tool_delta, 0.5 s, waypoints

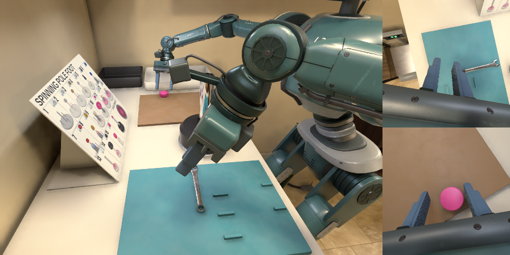R -130 415 1065, -10 86 -50, -98 0 19, 59. L -5 242 294, -48 87 14, 30 1 95, 21. Base. Camera 477, 0 52 86, 100 0 0

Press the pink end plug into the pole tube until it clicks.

R493504502499499501500 L500500500
